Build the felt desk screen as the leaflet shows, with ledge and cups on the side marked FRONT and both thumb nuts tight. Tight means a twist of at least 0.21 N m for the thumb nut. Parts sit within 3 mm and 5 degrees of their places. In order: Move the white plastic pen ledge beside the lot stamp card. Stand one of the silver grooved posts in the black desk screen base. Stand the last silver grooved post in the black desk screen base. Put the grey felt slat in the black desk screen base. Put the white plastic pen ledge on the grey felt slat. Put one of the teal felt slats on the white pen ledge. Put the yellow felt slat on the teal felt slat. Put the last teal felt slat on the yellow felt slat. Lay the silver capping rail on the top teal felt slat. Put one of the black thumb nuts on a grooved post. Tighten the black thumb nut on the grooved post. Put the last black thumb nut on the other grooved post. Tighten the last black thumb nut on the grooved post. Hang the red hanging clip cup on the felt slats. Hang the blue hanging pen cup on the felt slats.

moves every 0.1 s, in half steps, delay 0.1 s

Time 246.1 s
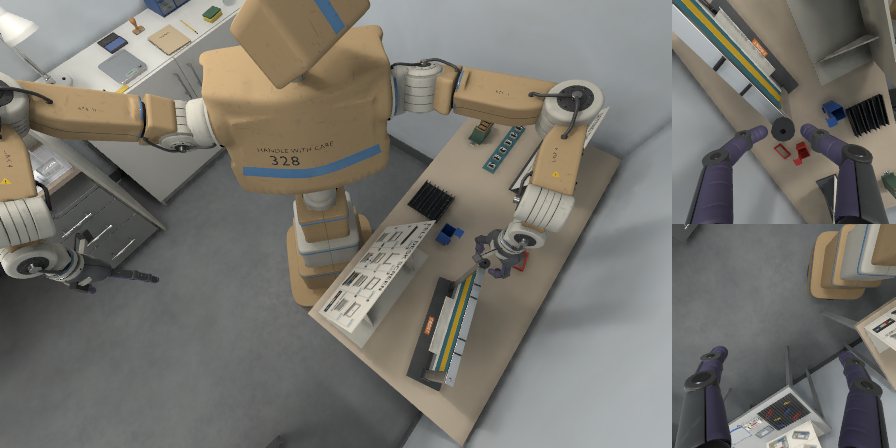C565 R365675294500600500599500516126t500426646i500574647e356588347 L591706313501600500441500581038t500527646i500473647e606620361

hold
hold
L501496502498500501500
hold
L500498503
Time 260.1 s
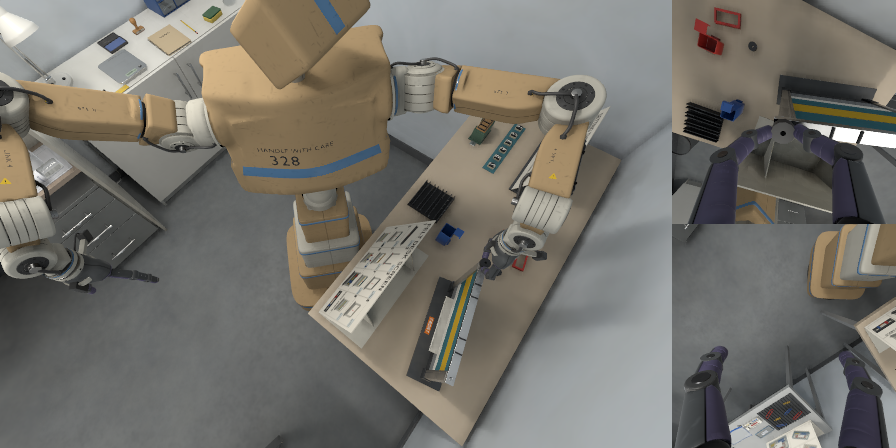C565 R365675294500600500599500516126t500426646i500574647e356588347 L591708312500600501465501406020t500518645i500481646e604616360

L500496503500610500500
L500498503500610500500
L500496503500612500500e499500498
L500496503498614501500
L500498503498604501500
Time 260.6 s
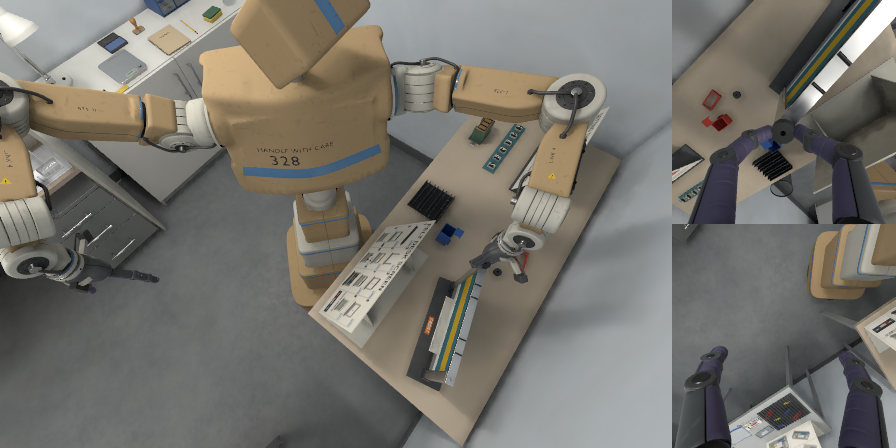C565 R365675294500600500599500516126t500426646i500574647e356588347 L591708312500600500400500493020t500518645i500481646e604616360

L500496503500564500500
L500496503
L500496503500504500500
hold
hold
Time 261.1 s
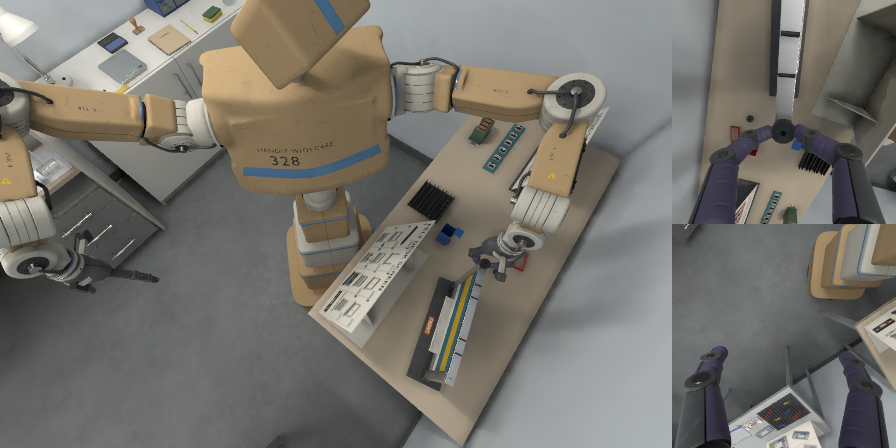C565 R365675294500600500599500516126t500426646i500574647e356588347 L591708312500600500405500532020t500518645i500481646e604615360

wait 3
Lt500483493i500526488
Lt500501500i500501500
Lt500502500i500498500
Lt500504500i500496500
Lt500506500i500494500
Lt500507500i500494500
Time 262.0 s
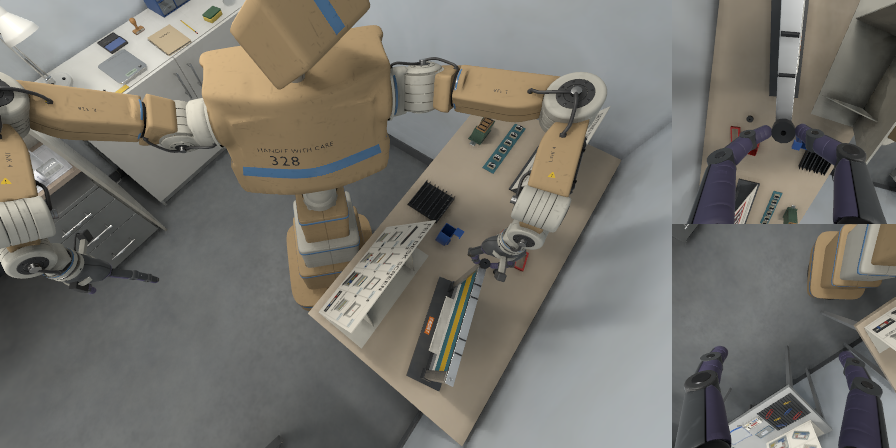C565 R365675294500600500599500516126t500426646i500574647e356588347 L591707312500600500405500532029t500523645i500477646e604615360

hold
Li500498500
Lt500500501
hold
L501496502500476500500
L501494502500432500500
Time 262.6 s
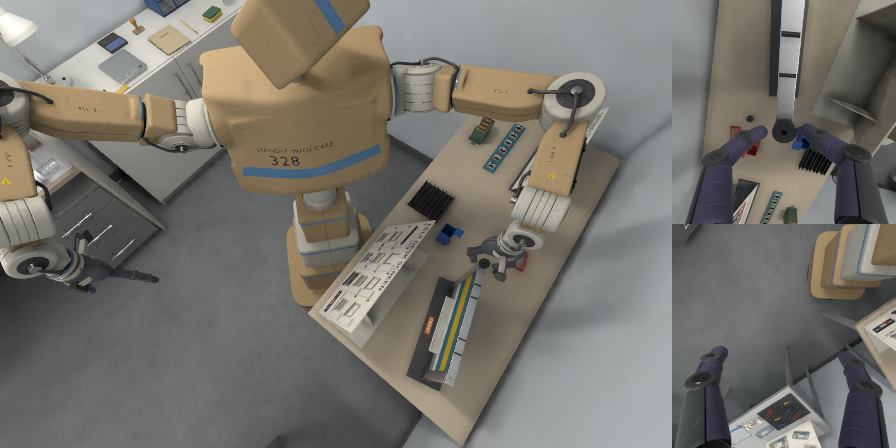C565 R365675294500600500599500516126t500426646i500574647e356588347 L591707312500600500405500530038t500527646i500473647e604615360

L500494503500400500500
L500496503500392500500
L500498503500388500500
L500498503499388498500
L500498503499388498500
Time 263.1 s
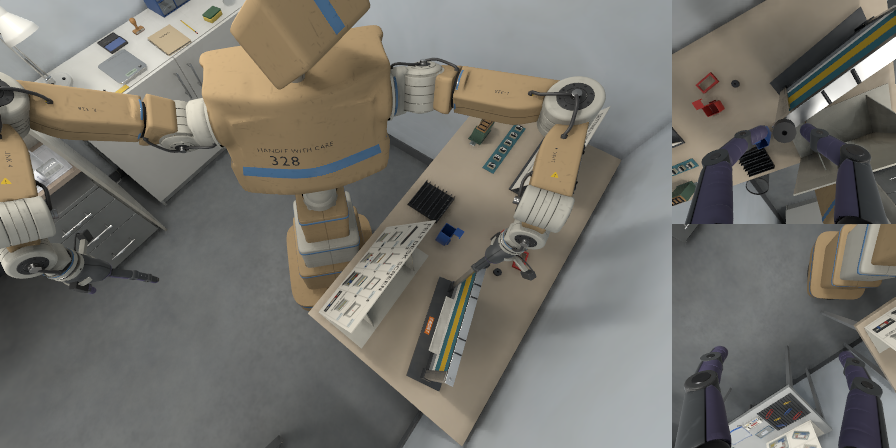C565 R365675294500600500599500516126t500426646i500574647e356588347 L591707312500600500425500434038t500527646i500473647e605619361

L500498503500390500500e498506494
L500496503500392500500
L500496503500390500500e495496493
L500498503500390500500
L498498501500390500500
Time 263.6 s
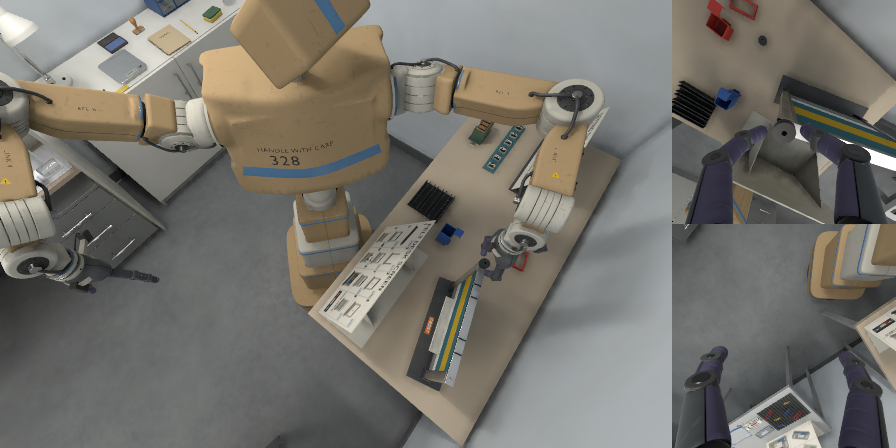C565 R365675294500600500599500516126t500426646i500574647e356588347 L591707312500600500517500402038t500527646i500473647e605619361

L500498503500390500500e497500495
L500496503500390500500e495490496
L500496503500388500500
L500498503500390500500
L500498503500390500500e497496495
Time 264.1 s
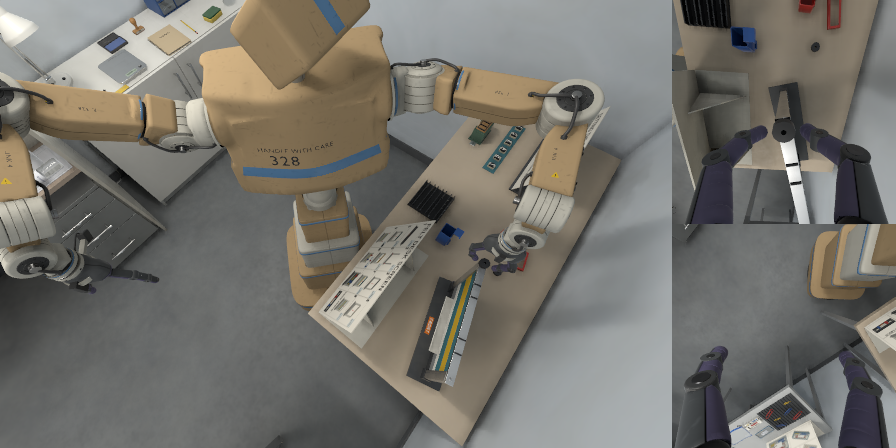C565 R365675294500600500599500516126t500426646i500574647e356588347 L591707312500600500593500464038t500527646i500473647e606620361

L500498503500392500500
L500496503500388500500
L500498503500390500500e498498497
L500498503500390500500e495490496
L500496503500390500500
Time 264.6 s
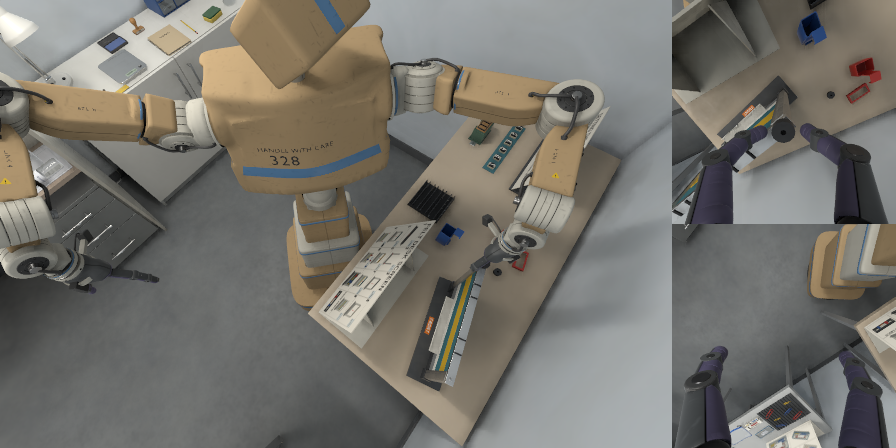C565 R365675294500600500599500516126t500426646i500574647e356588347 L591707312500600500580500560038t500527646i500473647e605619360

L500496503500388500500
L501496502500390500500e498496497
L500500503500388500500
L500500503499390498500
L500502503499414498500e500508497
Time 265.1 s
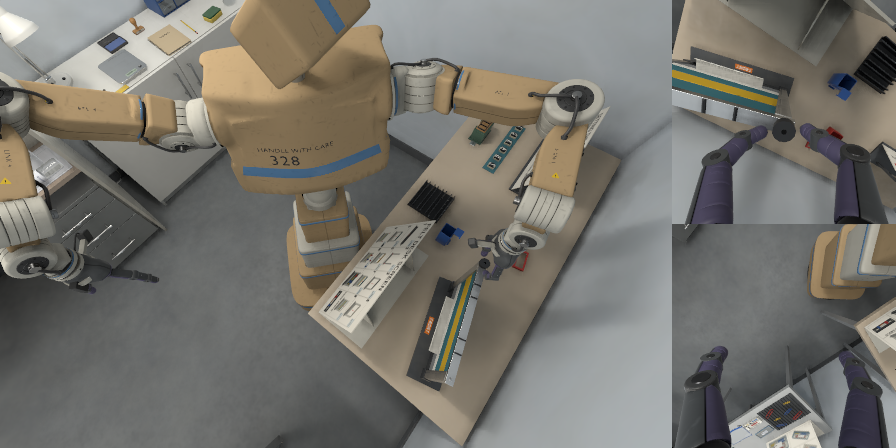C565 R365675294500600500599500516126t500426646i500574647e356588347 L591707312500600500491500600038t500527646i500473647e605620360

L500500503500456500500
hold
hold
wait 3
Lt500488500i500512500
hold
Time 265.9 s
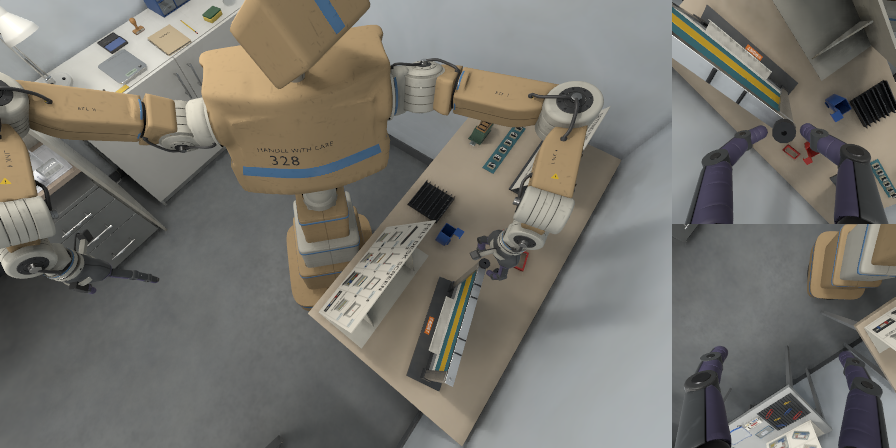C565 R365675294500600500599500516126t500426646i500574647e356588347 L591707312500600500472500596037t500527646i500473647e605620360

Lt500494500i500511500
Lt500498499i500502499
Lt500485493i500520491
Lt500472486i500536480
Lt500465479i500546469
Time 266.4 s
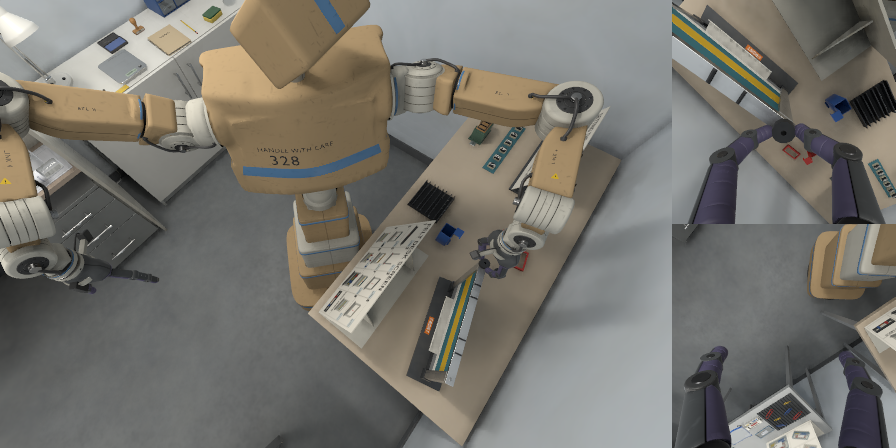C565 R365675294500600500599500516126t500426646i500574647e356588347 L591707312500600500472500596021t500518646i500481646e605620360

hold
Lt500467481
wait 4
L500494503
hold
hold
hold
L500496503500506500500
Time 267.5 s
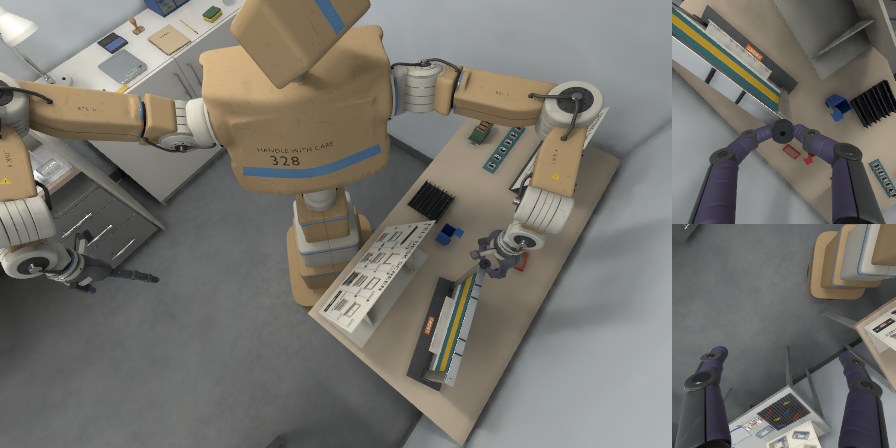C565 R365675294500600500599500516126t500426646i500574647e356588347 L591707312500600500472500596020t500517645i500481646e605620360

L500496503500544500500
L500496503500586500500
L500496503500606500500e495488496
L500496503500612500500
L500496503500610500500
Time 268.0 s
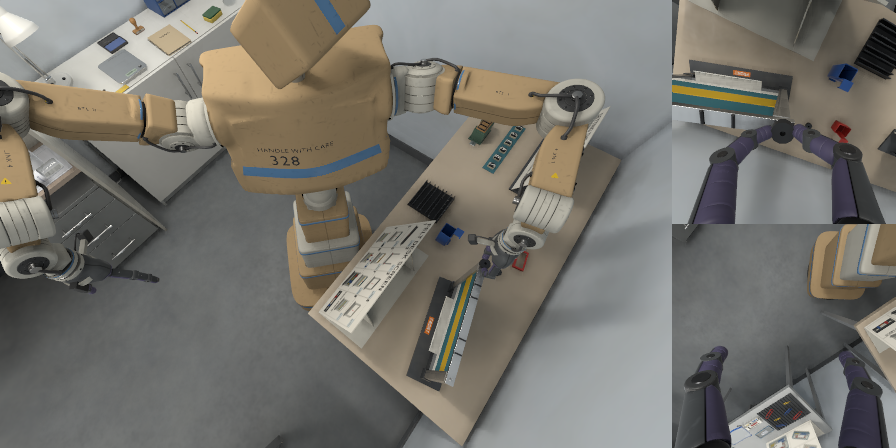C565 R365675294500600500599500516126t500426646i500574647e356588347 L591707312500600500542500591020t500517645i500481646e605619361

L500496503500614500500e494488495
L500496503500610500500
L501496502500610500500
L501496502502610499500e490484493
L501496502502612499500e493492493
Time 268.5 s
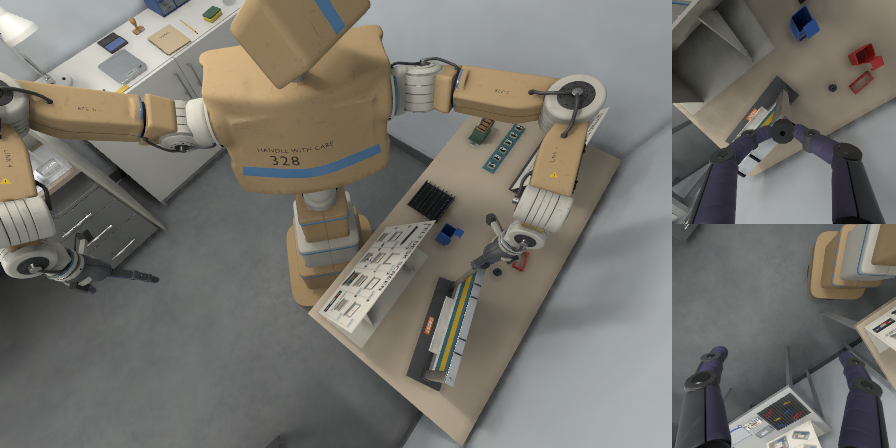C565 R365675294500600500599500516126t500426646i500574647e356588347 L591707312500600500599500511020t500517645i500481646e604616360

L498494501500612500500
L500496503500612500500
L500496503499612498500e499504496
L500496503499604498500
L500496503500564500500t500468483i500546469
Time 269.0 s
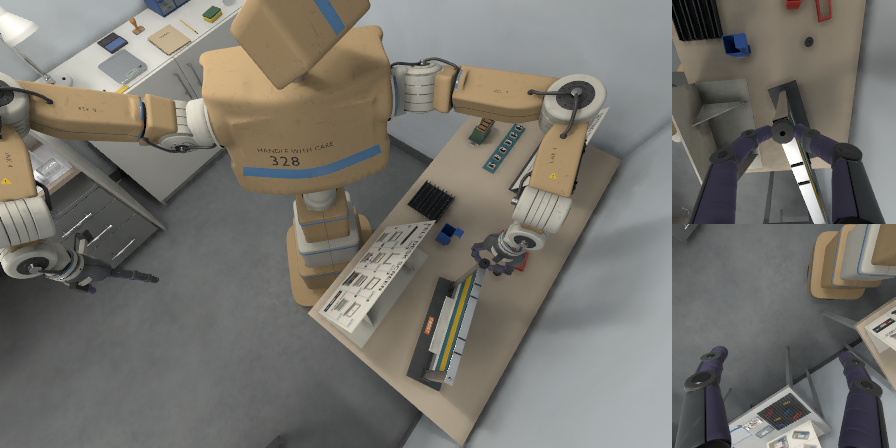C565 R365675294500600500599500516126t500426646i500574647e356588347 L591707312500600500562500421020t500517645i500481646e604616360

L500496503500524500500
hold
hold
hold
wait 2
L500496503500534500500
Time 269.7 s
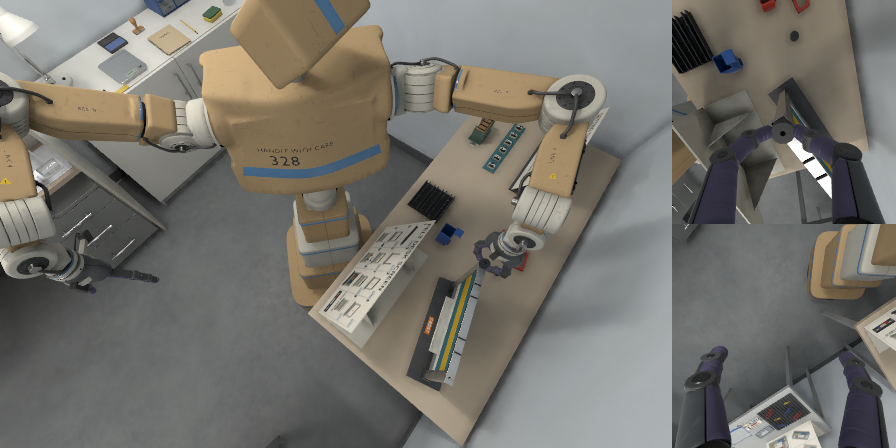C565 R365675294500600500599500516126t500426646i500574647e356588347 L591707312500600500553500415020t500517645i500481646e604616360

L498496501500570500500
L498496501500584500500e498500497
L500496503500578500500
L500496503500548500500
hold
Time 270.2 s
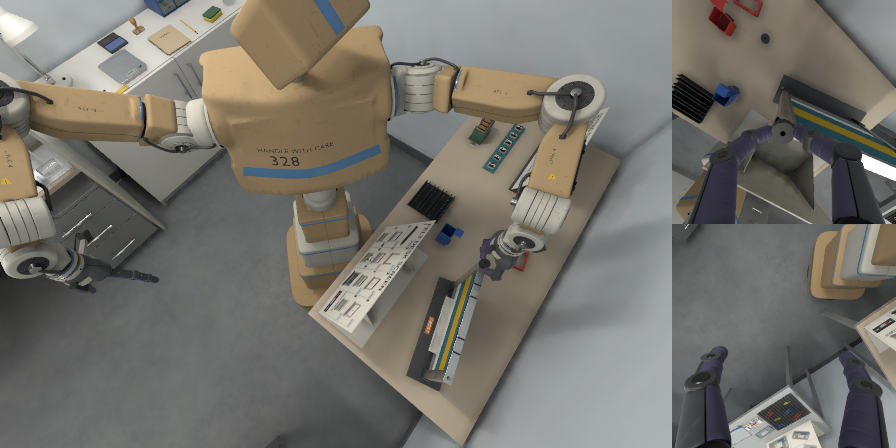C565 R365675294500600500599500516126t500426646i500574647e356588347 L591707312500600501496501400020t500517645i500481646e604616359

hold
L500496503498502501500
hold
hold
hold
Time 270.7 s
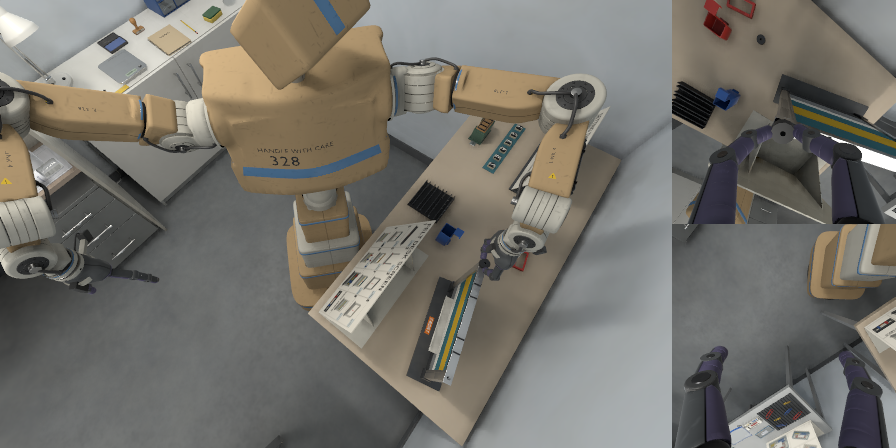C565 R365675294500600500599500516126t500426646i500574647e356588347 L591707312500600500495500400020t500517645i500481646e604616360

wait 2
L500496503500528500500
L500496503500548500500
L500496503499536498500
hold
L500496503500504500500
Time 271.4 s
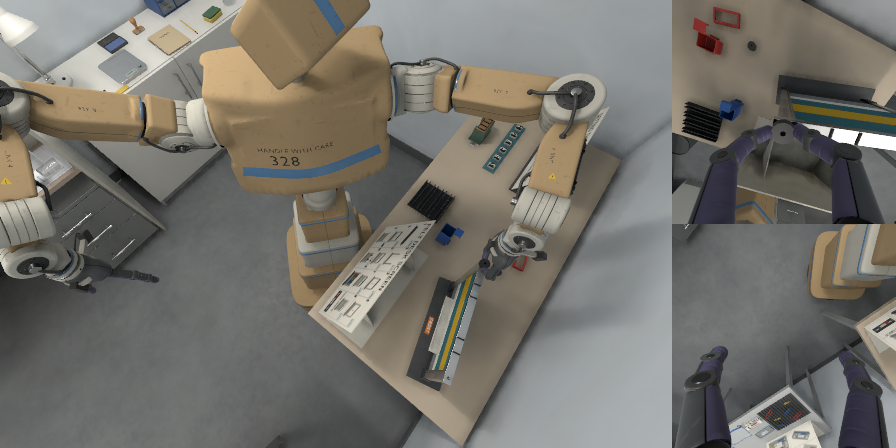C565 R365675294500600500599500516126t500426646i500574647e356588347 L590707312500600500473500404020t500517645i500481646e604615360

hold
hold
hold
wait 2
L500496503500526500500e500506497
L500496503500548500500
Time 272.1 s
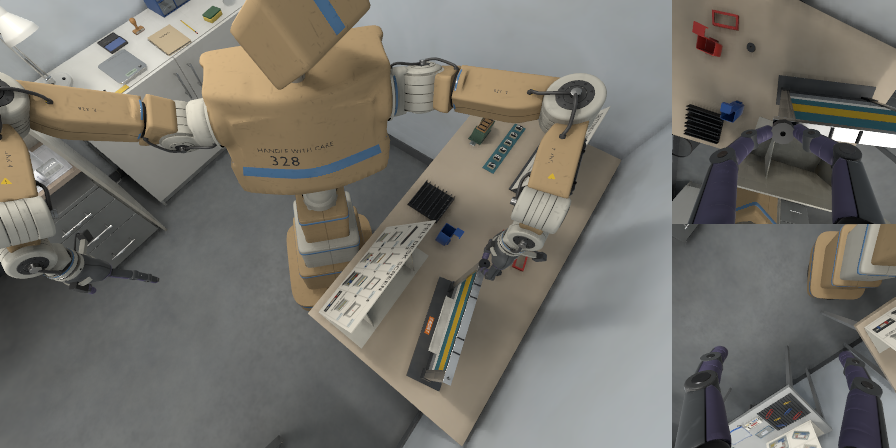C565 R365675294500600500599500516126t500426646i500574647e356588347 L590707312500600500466500406020t500517645i500481646e604616360

L500496503500538500500
hold
hold
Lt500471484i500543472
Lt500476489i500536480
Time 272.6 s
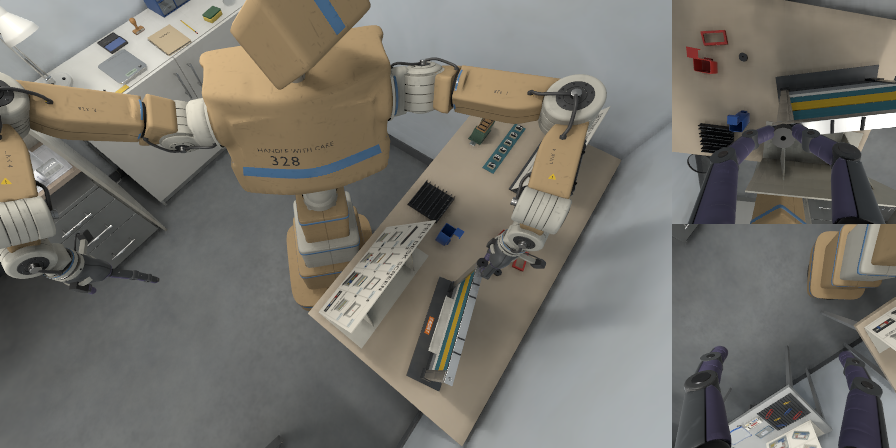C565 R365675294500600500599500516126t500426646i500574647e356588347 L591707312500600500451500413018t500517645i500482646e604616360

Lt500482492i500528486
Lt500486495i500523490
L500496503
Lt500485494
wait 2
Lt500492497i500512496
Lt500500501i500501500
Lt500502500i500498500
Lt500504500i500496500
Lt500509499i500492500
Li500492500
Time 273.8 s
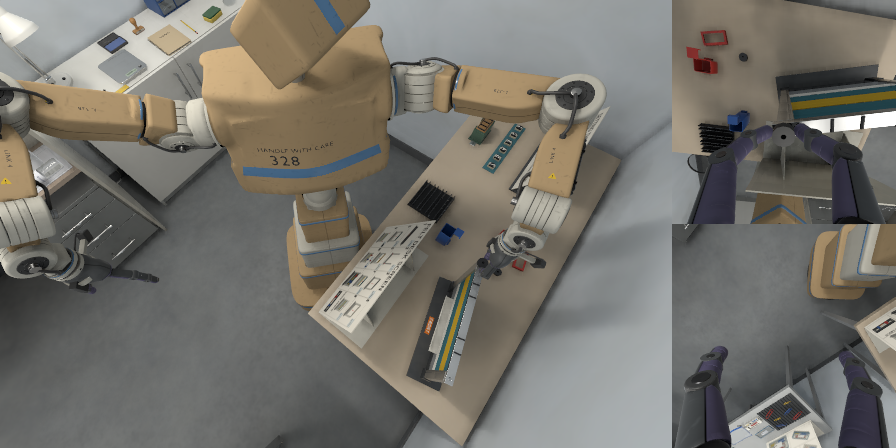C565 R365675294500600500599500516126t500426646i500574647e356588347 L591707312500600500451500413025t500520646i500479646e604616360

Lt500505500i500495500
Li500499500
hold
hold
L500496503500484500500
L498492504500454500500
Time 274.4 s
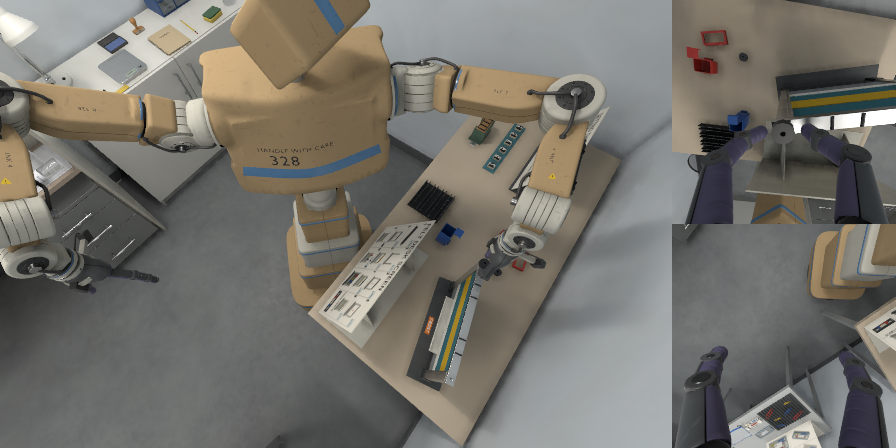C565 R365675294500600500599500516126t500426646i500574647e356588347 L590707312500600500455501411038t500528646i500473646e604616360

L496492505500432500500
L496496505500424500500
L496498505499424498500
L496500505499424498500
L498500504500440500500
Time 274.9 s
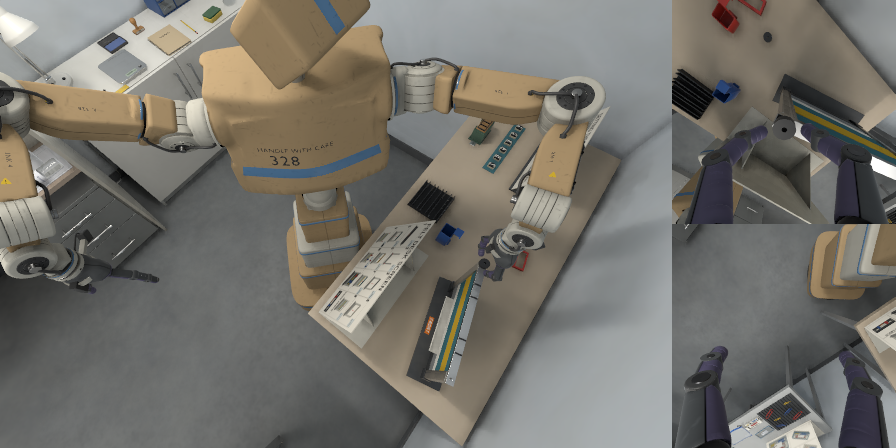C565 R365675294500600500599500516126t500426646i500574647e356588347 L590707313501600500520500402038t500528646i500473646e605618360

L500500503
L500498503500494500500
L500498503
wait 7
L500498503
hold
hold
L503500500
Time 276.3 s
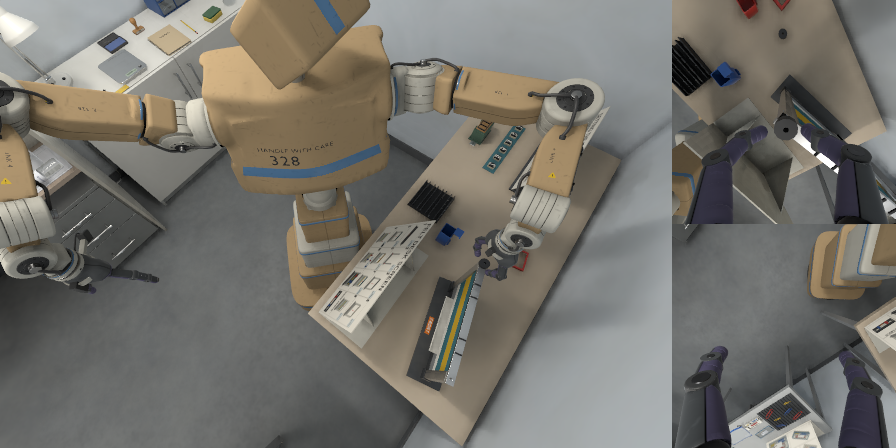C565 R365675294500600500599500516126t500426646i500574647e356588347 L589707313500600500533500405038t500528646i500473646e605619360

L506500501
hold
hold
hold
Lt500488500i500512500
hold
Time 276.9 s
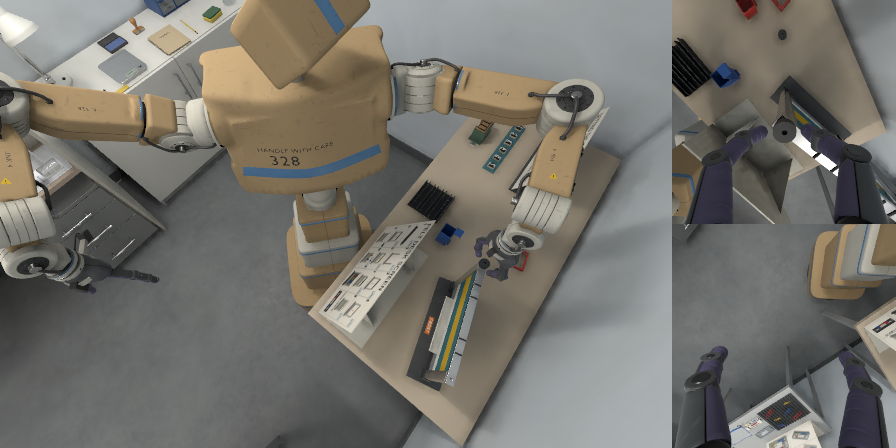C565 R365675294500600500599500516126t500426646i500574647e356588347 L590707312500600500533500405035t500526646i500475647e605619360

Lt500489500i500511500
Lt500492496i500512495
Lt500480489i500530484
L500498503t500469481i500544470
Lt500468482i500543471
Lt500467482i500545471
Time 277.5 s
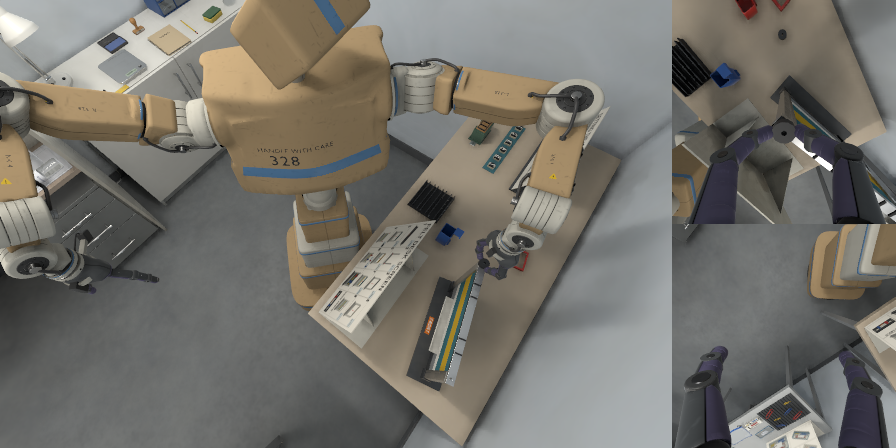C565 R365675294500600500599500516126t500426646i500574647e356588347 L590708312500600500533500405020t500519645i500482646e605619360

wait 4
L500494503
hold
L500494503
hold
hold
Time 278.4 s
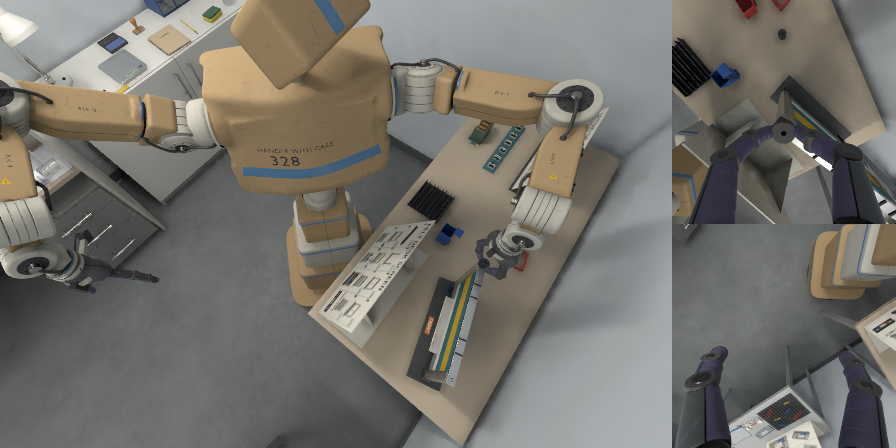C565 R365675294500600500599500516126t500426646i500574647e356588347 L590707312500600500532500405020t500518645i500482646e605619360

hold
hold
L500496503500522500500
L500496503500540500500
L500494503498530501500
L500494503498512501500
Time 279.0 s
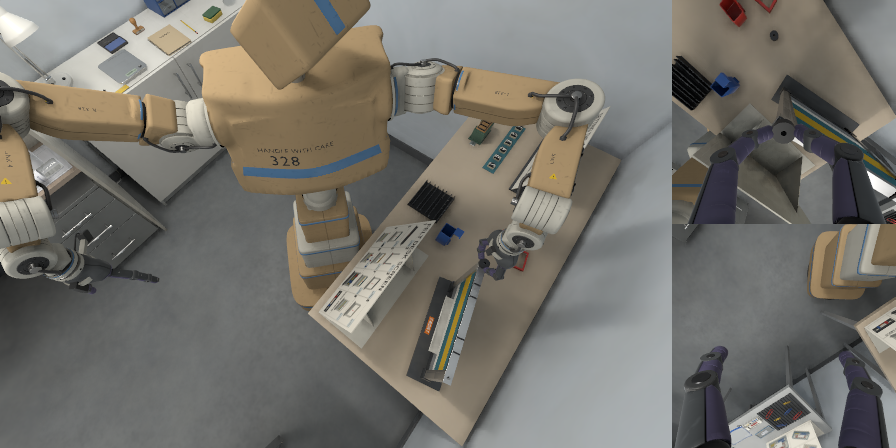C565 R365675294500600500599500516126t500426646i500574647e356588347 L590707312500600500515500401020t500518645i500482646e605619360

hold
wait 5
Lt500482493i500526489
Lt500499500i500501500
Lt500502500i500498500
Lt500504500i500496500
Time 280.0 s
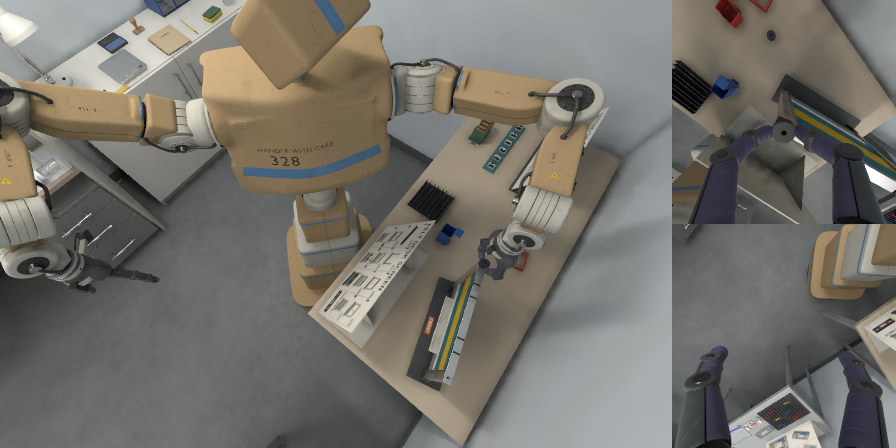C565 R365675294500600500599500516126t500426646i500574647e356588347 L590707312500600500514500401023t500520646i500480647e605619360

Lt500510500i500490500
Lt500512500i500488500
Lt500508500i500492500
Lt500503500
hold
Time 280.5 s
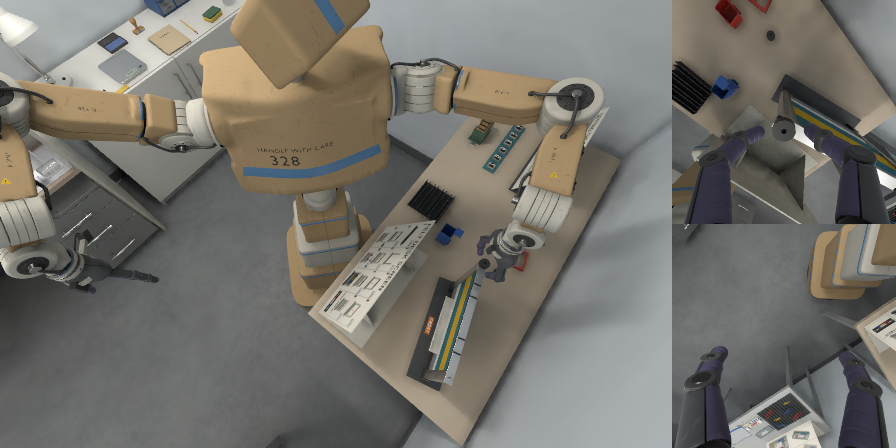C565 R365675294500600500599500516126t500426646i500574647e356588347 L590707312500600500513500401046t500532646i500469647e605618360

hold
L500498503
hold
hold
hold
L500498503
L500500503
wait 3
L500478503
L500456503500498500500
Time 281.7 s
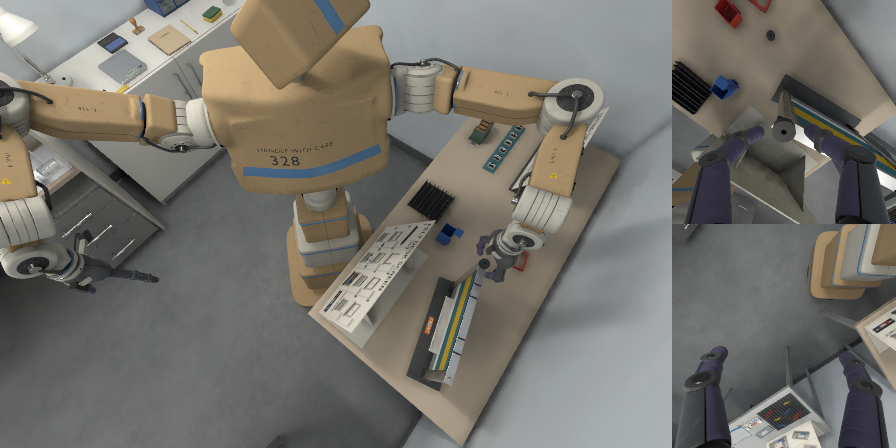C565 R365675294500600500599500516126t500426646i500574647e356588347 L590707312500600500513500401046t500532646i500469647e605618361

L501446504e492470503
L501446504e490464503
L500458503e489470498
L498474501e490478497
L501488502
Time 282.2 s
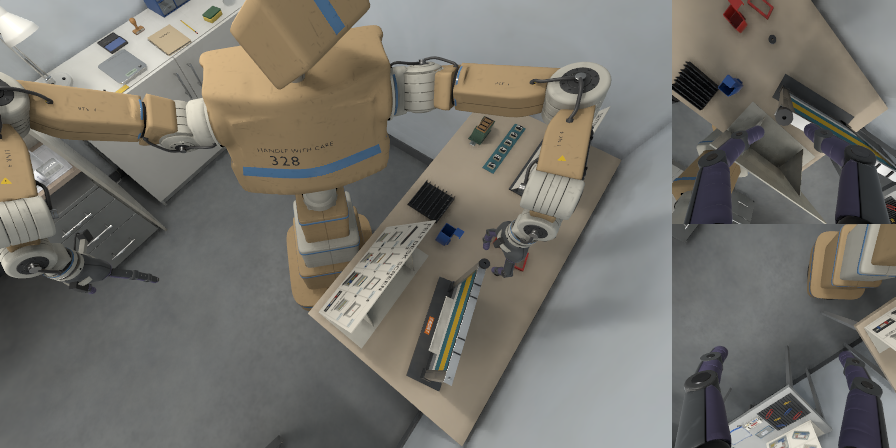C565 R365675294500600500599500516126t500426646i500574647e356588347 L590696312500600500514500401046t500532646i500469647e604612362

hold
hold
hold
B500500496
B500501485
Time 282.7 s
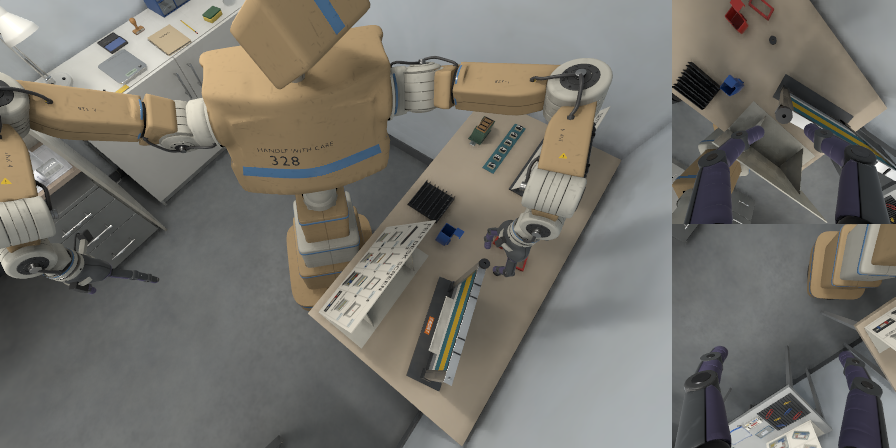C565 R365675294500600500599500515126t500426646i500574647e356588347 L590694312500600500514500401046t500532646i500469647e603610362

B499502471
B499502456
L498496504 B499502444
B499502435
B499503428
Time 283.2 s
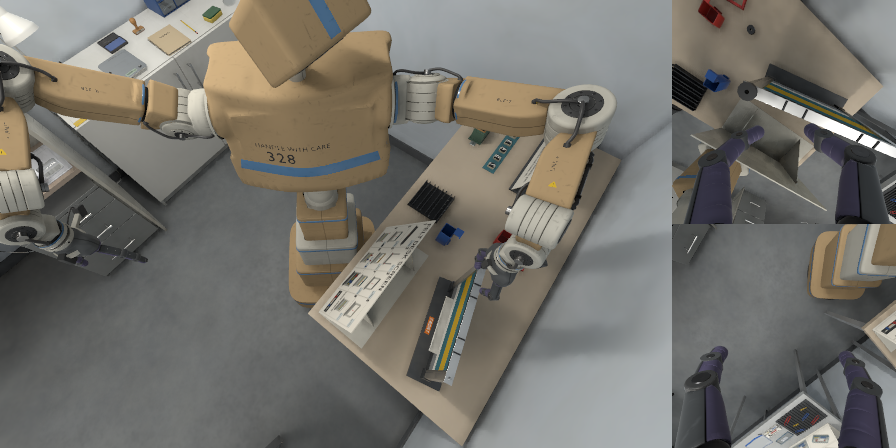C565 R351675315500600500600500498126t500426646i500574647e351588369 L576694294500600500496500400046t500532646i500469647e597610341

B499503428
B499502431
B499502438
B499502447
B499502461
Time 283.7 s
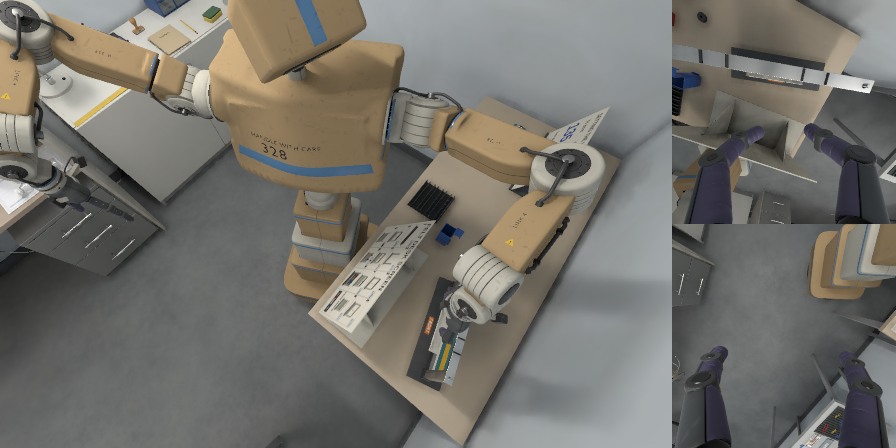C565 R338675345500600500597500476126t500426646i500574647e350588394 L552694274500600500474500403046t500532646i500469647e586610317

B499501478
hold
hold
hold
L512498502500492500500 B500500500
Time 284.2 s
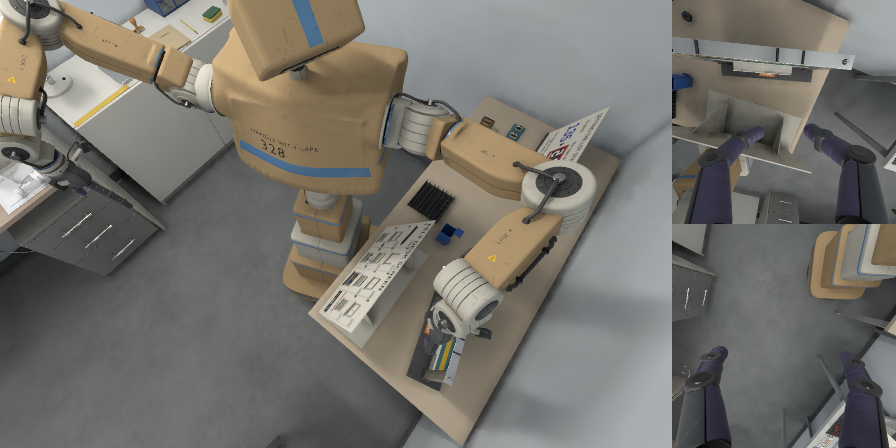C565 R336675353500600500596500470126t500426646i500574647e351588404 L546694270500600500469500405046t500532646i500469647e580610309

L523500503500484500500t500496499i500506499
L537502504500474500500t500499500i500501500
L548504503500466500500t500494499i500509498
L555504503500462500500t500501501i500498501
L554504502501462498500
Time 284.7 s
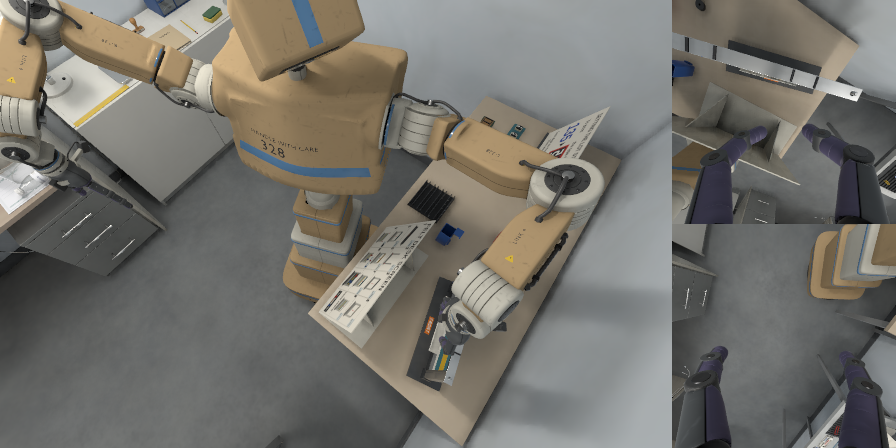C565 R336675353500600500596500470126t500426646i500574647e351588404 L556695270500600500494500400037t500528645i500474646e586613313

L554504502501462498500
L553504503501462498500i500498500
L553504503500462500500
L553504503500462500500
L550508504498462499500
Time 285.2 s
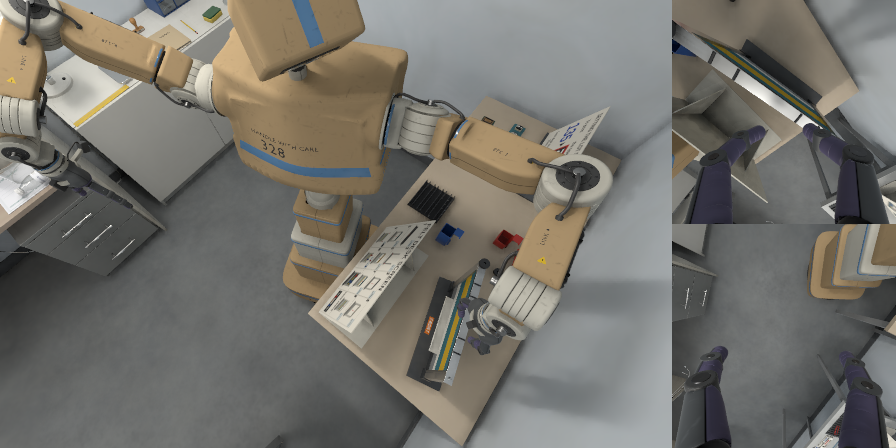C565 R336675353500600500596500470126t500426646i500574647e351588404 L571697270499600501529501404043t500530646i500470647e592617317

L547512505499462497500
L545514509501460498500
L544516510500460500500
L542518511500462500500
L540518510500462500500
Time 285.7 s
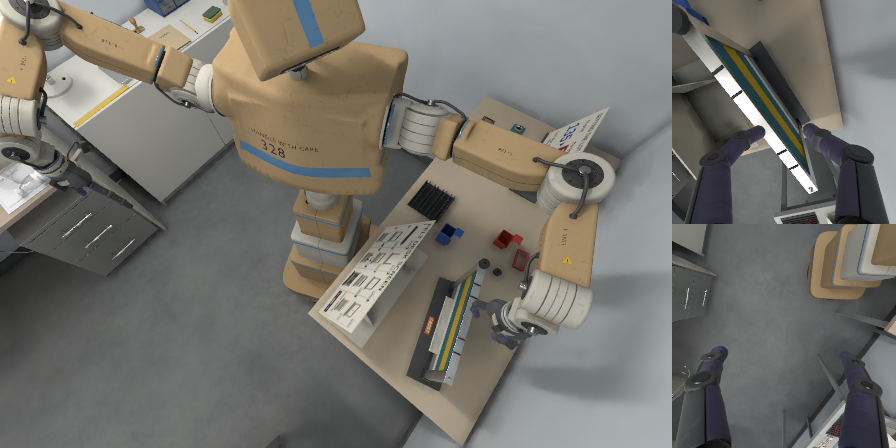C565 R336675353500600500596500470126t500426646i500574647e351588404 L583702272499600501561501421043t500530646i500470647e597621321

L542518511500462500500
L542516511498462499500
L540516510498462499500e509508509
L542518511500460500500e507506508
L539520512500462500500
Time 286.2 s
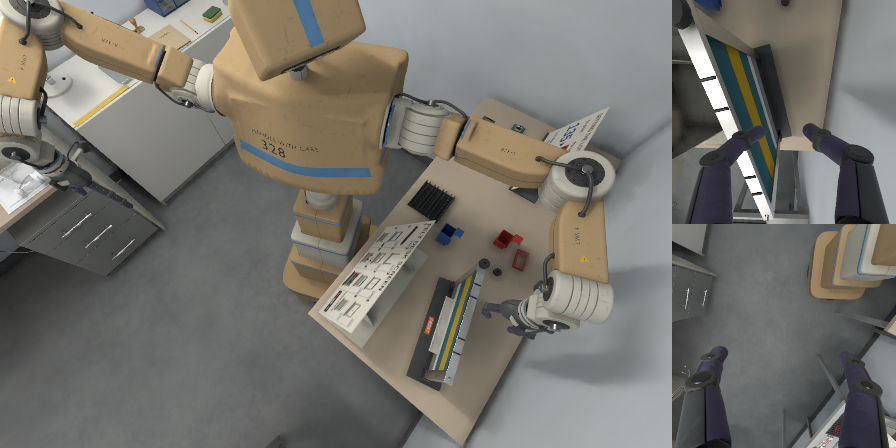C565 R336675353500600500596500470126t500426646i500574647e351588404 L594707274499600501585502448043t500530646i500470647e601625324

L537522516498462499500
L532524520498462499500
L529526527500460500500
L524530531501460498500
L520532534501462498500
